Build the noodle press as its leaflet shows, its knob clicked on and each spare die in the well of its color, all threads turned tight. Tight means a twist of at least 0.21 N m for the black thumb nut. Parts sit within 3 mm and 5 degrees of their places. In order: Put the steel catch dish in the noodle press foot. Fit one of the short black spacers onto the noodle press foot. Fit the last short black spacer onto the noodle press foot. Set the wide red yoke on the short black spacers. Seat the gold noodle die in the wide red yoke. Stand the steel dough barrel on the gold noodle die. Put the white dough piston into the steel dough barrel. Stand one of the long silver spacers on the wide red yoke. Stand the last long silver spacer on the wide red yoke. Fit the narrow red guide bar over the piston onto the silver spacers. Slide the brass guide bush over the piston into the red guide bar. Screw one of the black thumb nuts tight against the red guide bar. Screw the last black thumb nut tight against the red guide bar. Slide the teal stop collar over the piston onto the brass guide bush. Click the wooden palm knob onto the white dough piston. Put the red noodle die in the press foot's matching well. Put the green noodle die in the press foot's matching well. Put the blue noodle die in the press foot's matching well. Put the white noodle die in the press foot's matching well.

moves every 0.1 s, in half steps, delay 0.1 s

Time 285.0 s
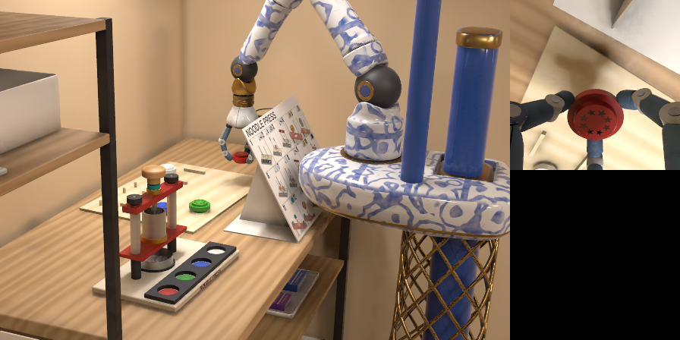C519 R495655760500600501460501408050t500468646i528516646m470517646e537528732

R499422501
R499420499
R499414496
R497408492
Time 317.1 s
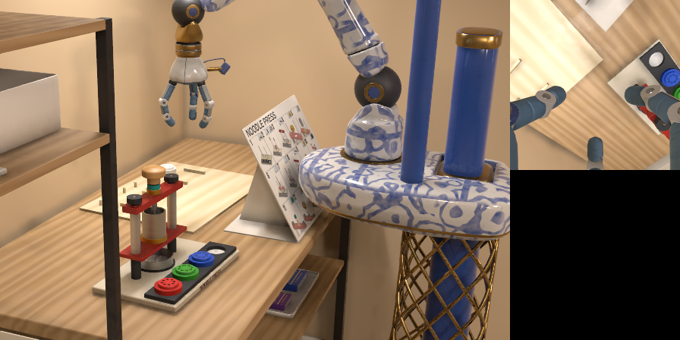C519 R463611680500600500486500401068t500458647i536521647m464521646e536520703

R463540593e474524541
R463542593501502501500e471528544
R462544591501504501500
R465548591
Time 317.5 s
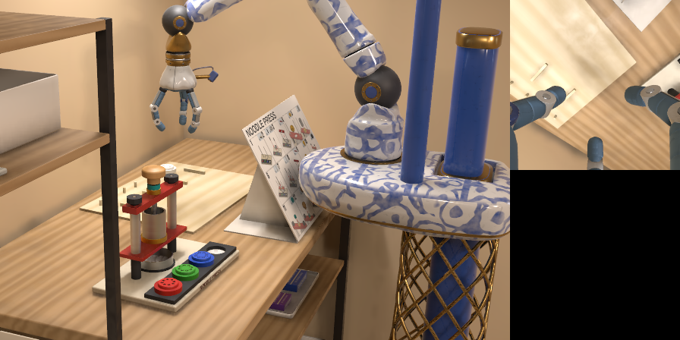C519 R455620701500600501484501401068t500458647i536521647m464521646e529525712

R466548590501502501500
R469546592501504501500
R472546592
R477546592501502504500
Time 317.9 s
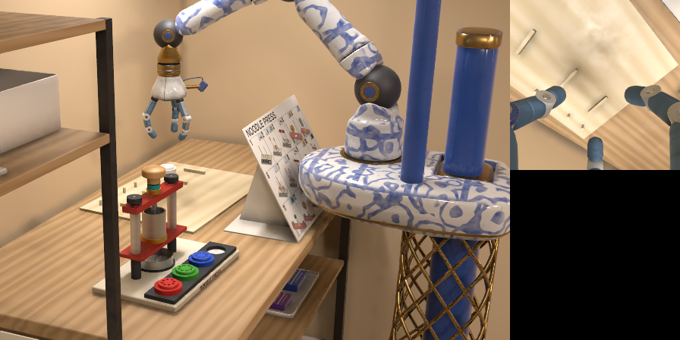C519 R448631722500600501482501402068t500458647i536521647m464521646e522534721

R480546595501504504500
R482544596
R483544595501502501500
R487546596501504501500
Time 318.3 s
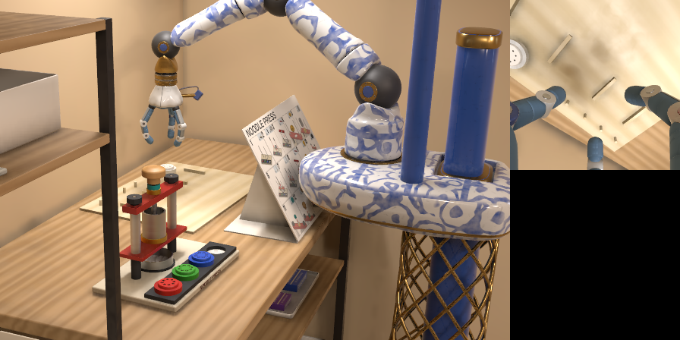C519 R443641743499600501480501402068t500458647i536521647m464521646e518544731

R489546598
R489548598501502501500
R490550594501502501500
R490552588501504501500
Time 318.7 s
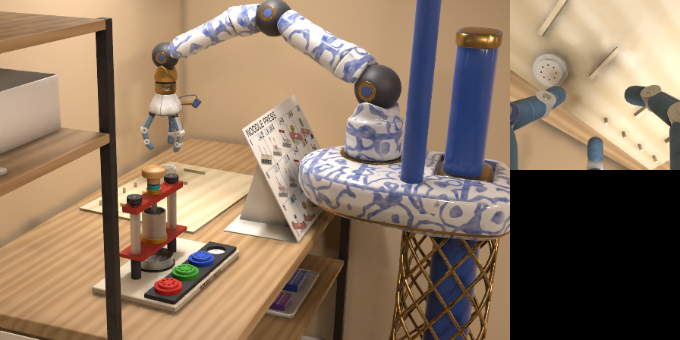C519 R441652765499600501478501402068t500458647i536521647m464521646e514558740

R491554581
R495552562503502503500
R498544537
R499526516
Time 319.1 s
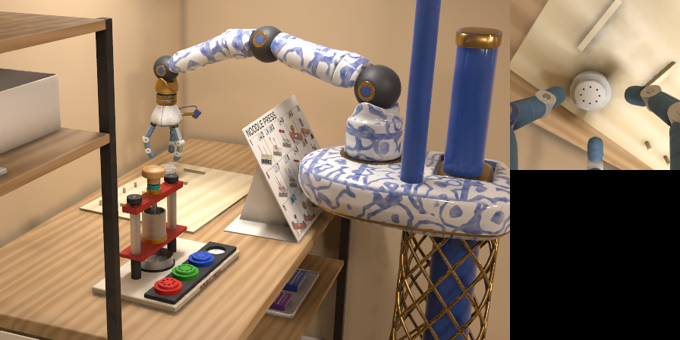C519 R440664781498600502476501403068t500458647i536521647m464521646e511576745

R497510503
hold
hold
hold
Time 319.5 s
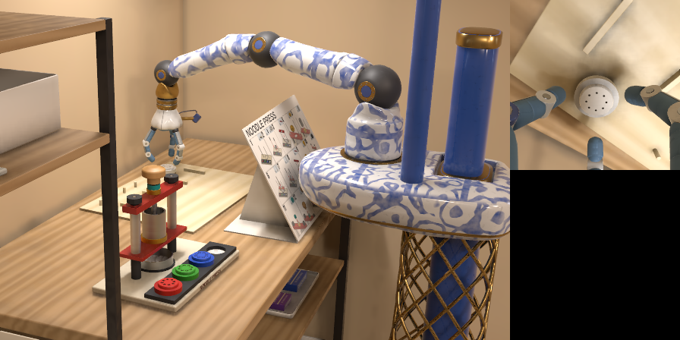C519 R439666782498600502476502403068t500458647i536521647m464521646e510580746

R500516500
R501532499
R501536499
R501532499t500503500i497498500m502498500
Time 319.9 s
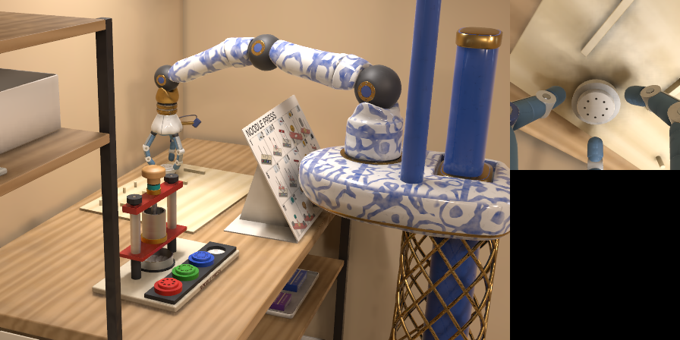C519 R439670782498600502476502403068t500458647i536521647m464521646e510582746

R500522500t500505500i495497500m504497500
R500510500t500505500
Rt500505500i495497500m504498500
Rt500505500i495497500m504498500
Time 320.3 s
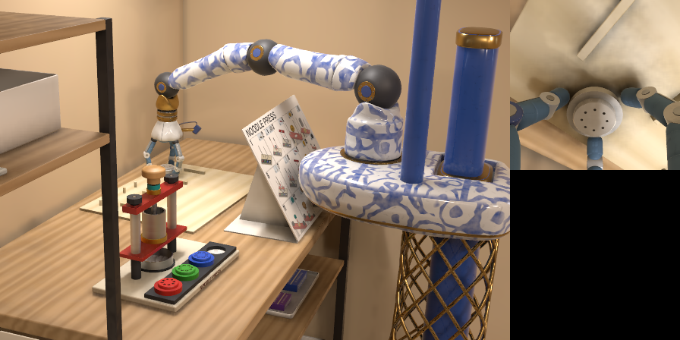C519 R440675782498600502476502403058t500463647i532519647m467519647e509585746

Rt500505500i495497500m504498500
Rt500505500i495497500m504498500
Rt500501500i498498500m501500500
Rt500505498i493495497m506496498
Rt500510497i488492495m512493496
Rt500513496i485491494m515491495
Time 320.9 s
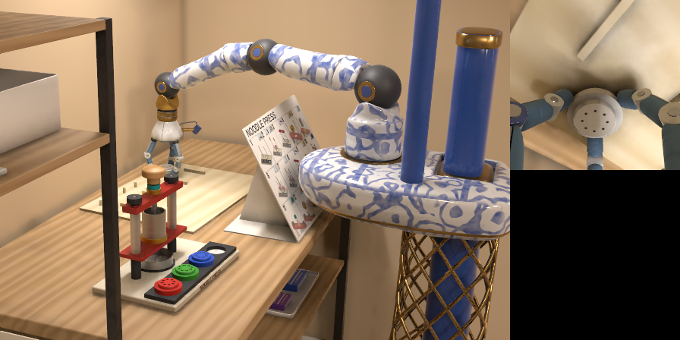C519 R440675782498600502476502403052t500466647i529517647m470517647e509585746

Rt500512496
hold
hold
R500482500
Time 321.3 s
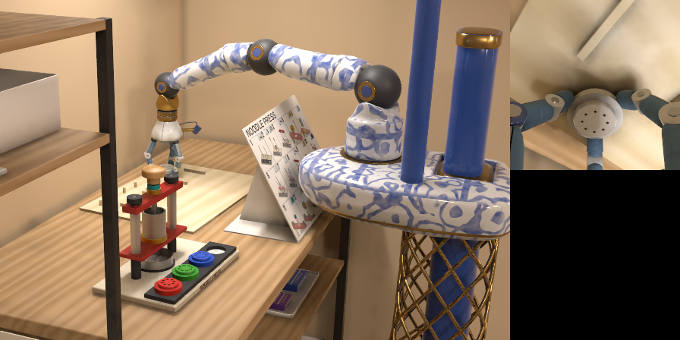C519 R440675782498600502476502403050t500467646i528517647m470517646e509585746

R500462497
R503438486
R504420470
R506416448499498499500
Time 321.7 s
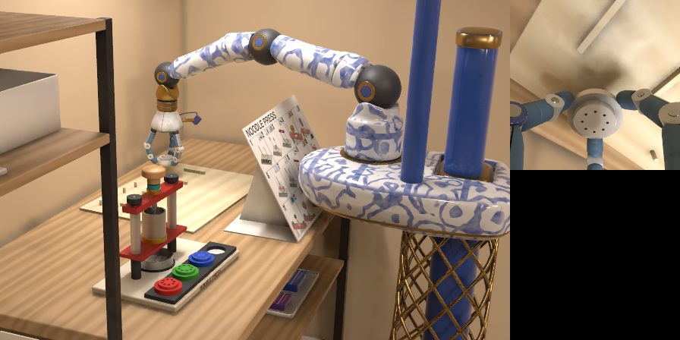C519 R440662778497600503476502403050t500467646i528517647m470517646e511573745

R506422428
R507434415499498499500
R510442406499496499500
R513450404
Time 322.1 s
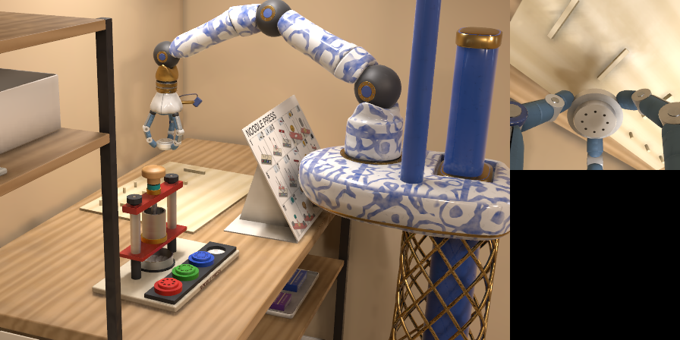C519 R441649763498600503478502403050t500467646i528517647m470517646e514558740

R514458399499496499500e519440466
R515464398
R515468395499496499500
R517472394
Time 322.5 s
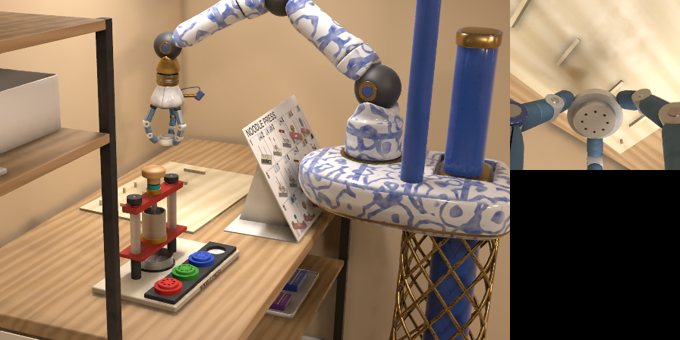C519 R445640741498600503480502402050t500468646i528517647m470517646e518544732

R518474395499496499500
R522478396
R525482396499496499500
R525482396499496499500
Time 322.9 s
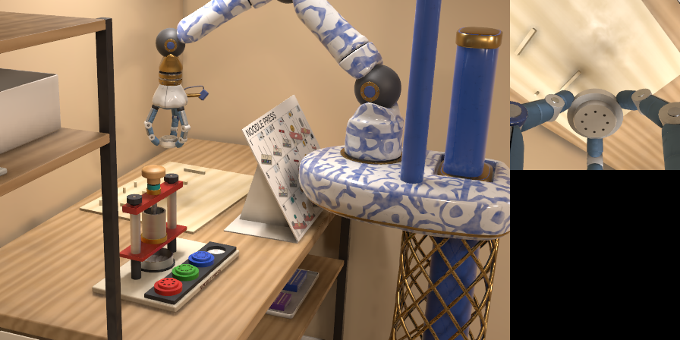C519 R449635718498600502482502402050t500468646i528517647m470517646e521535722

R527482398499496501500
R529484398499496501500
R534482399499496499500
R534482402
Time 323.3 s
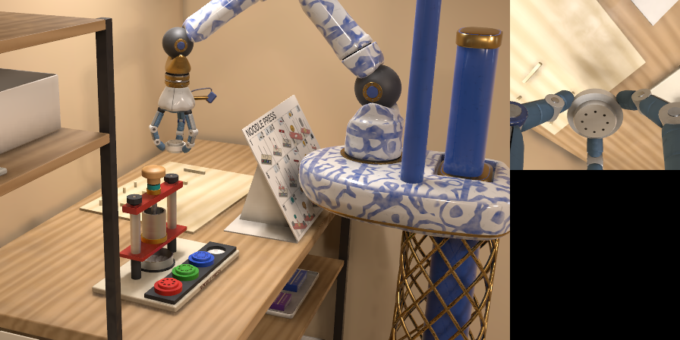C519 R455631695497600502486501401050t500468646i528517647m470517646e525529712

R535480400499496499500
R538476403
R541472403500496500500
R544470406
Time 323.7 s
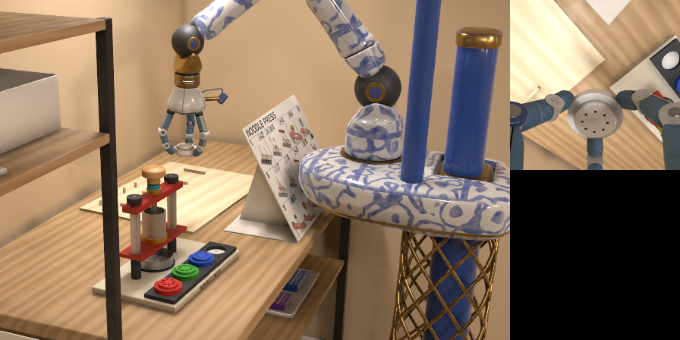C519 R463626673497600502488501401050t500468646i528517647m470517646e528524703

R545472407499496499500
R547482412
R547498414499498499500
R543528424500498500500
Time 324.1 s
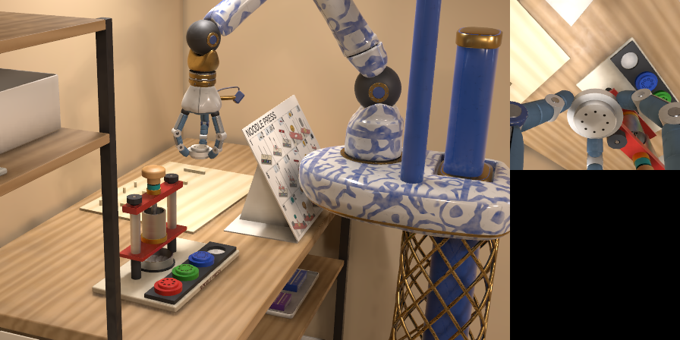C519 R475622650497600501491501400050t500468646i528517647m470517646e533521693

R534558439500496500500
R526580456
R521596470
R514602480
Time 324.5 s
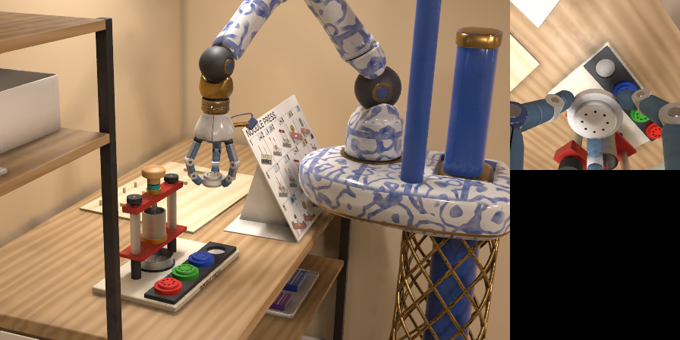C519 R480636640497600502492502400050t500468646i528517647m470517646e528524687

R508602489
R506594494
R503580497
R501566499
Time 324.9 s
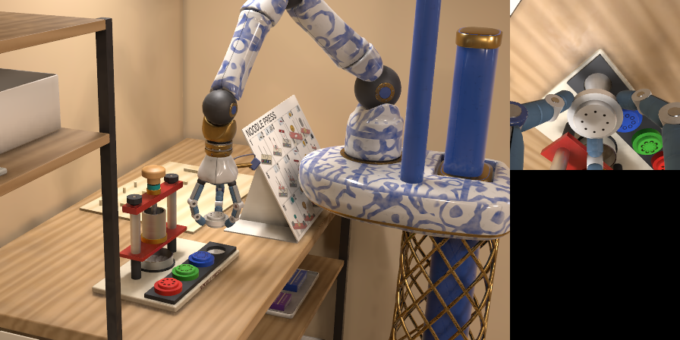C519 R482658637498600502492501400050t500468646i528517647m470517646e518534680

R500552500
R501532501
hold
hold
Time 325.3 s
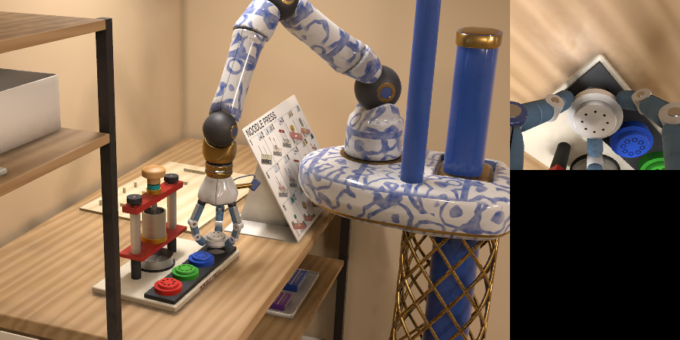C519 R482668637497600501492501400050t500468646i528517647m470517646e513541676

hold
hold
R500502497
R500506497
R500508497
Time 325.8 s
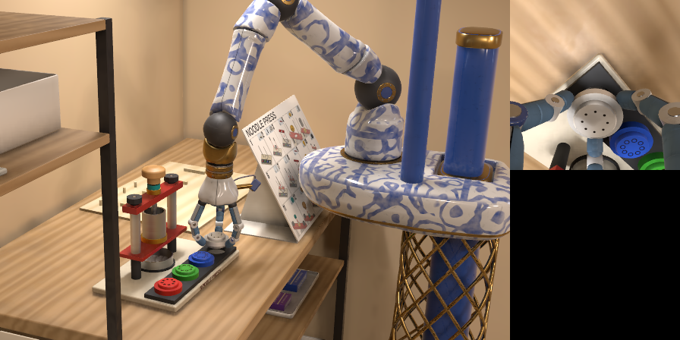C519 R482668637497600501492501400050t500468646i528517647m470517646e513541675

R500508500
R499508501
R500508500
R500508500
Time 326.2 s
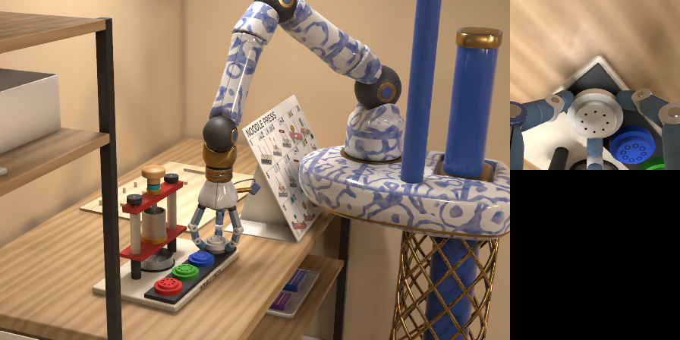C519 R482670637497600501492501400050t500468646i528517647m470517646e512542675

R500508500
hold
R500500500
hold
hold
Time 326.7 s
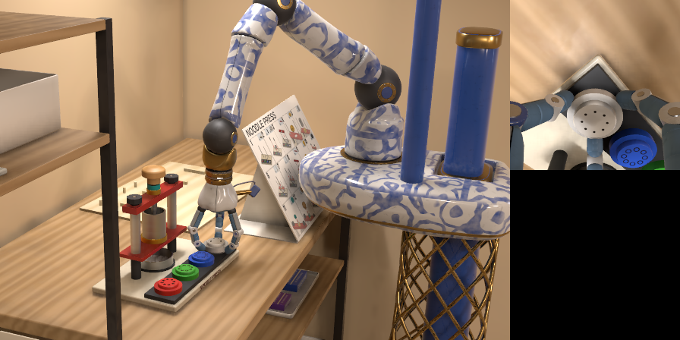C519 R482671637497600501492501400050t500467646i528517646m470517646e512543674

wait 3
Rt500510497i487493496m513493496
R501500501t500504499i494497499m506497499
Rt500499500i501500500m499500500
Rt500499500i501500500
R500500500t500499500i502501500m499501500
Rt500498500i502501500m499501500
Rt500496500i504502500m497502500
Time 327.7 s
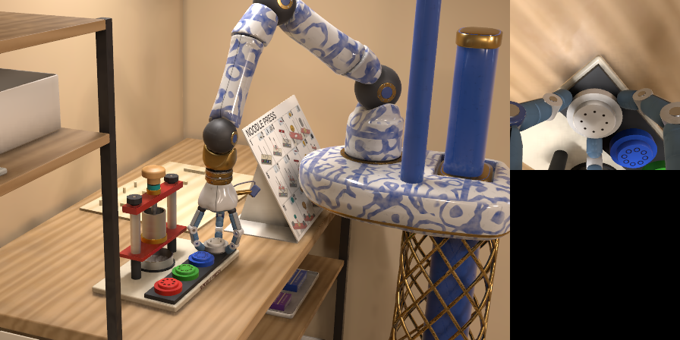C519 R482671637497600501492501400054t500465647i529517646m468518647e512543674

Rt500493500i508504500m494504500
Ri509505500m496503500
Ri506503500
R500498500i502501500
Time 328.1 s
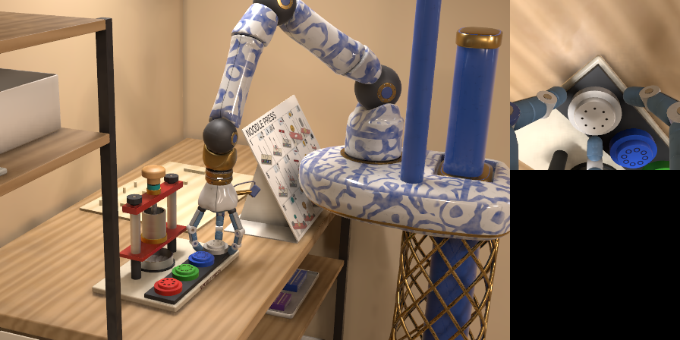C519 R482671637497600501492501400067t500459647i536521646m464521647e512543674

R500490500i499499500
R500480500
R500468500
R500452500
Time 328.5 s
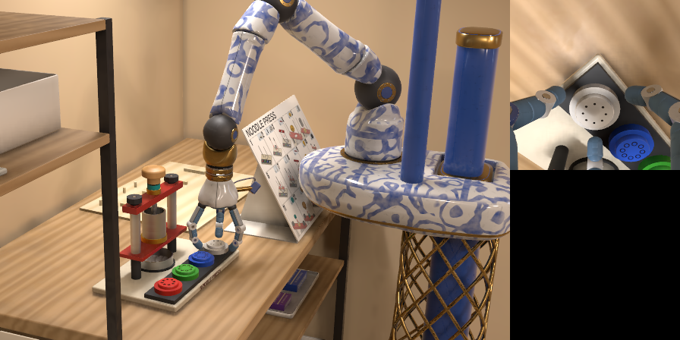C519 R482667637497600501492501400068t500458647i537521646m464521647e513540675

R500436500
R500422500
R500416500
R500416500
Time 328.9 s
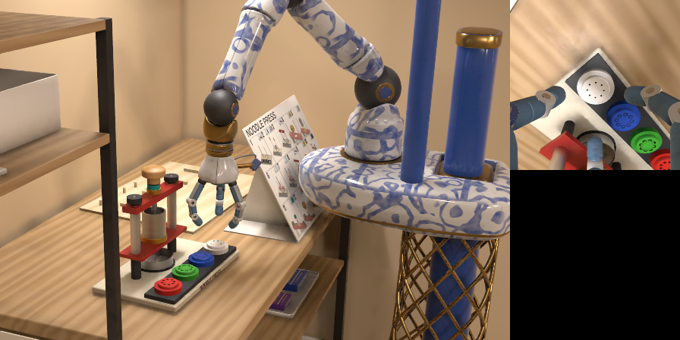C519 R482653637497600501492501400068t500458647i536521646m464521647e518534679

R500430500
R499448501
R497470500
R500488500500500500500
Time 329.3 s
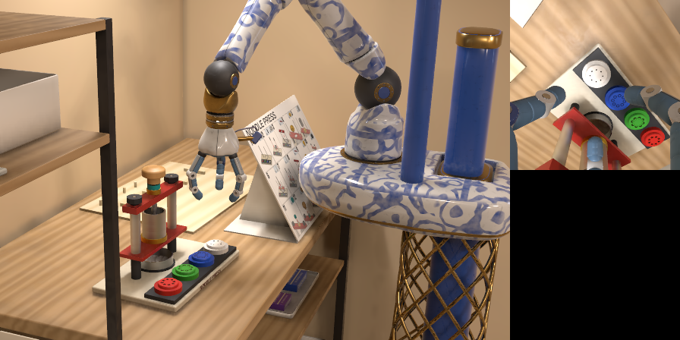C519 R482639637497600501492501400068t500458647i536521646m464521647e525527684

hold
hold
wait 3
R500502500
hold
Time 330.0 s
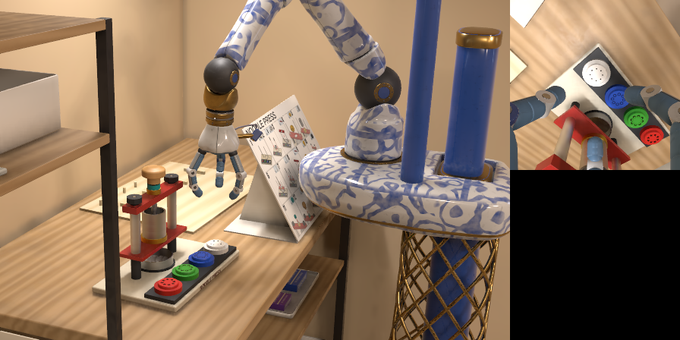C519 R482639637497600501492501400068t500458647i536521646m464521647e526526684

hold
hold
hold
hold
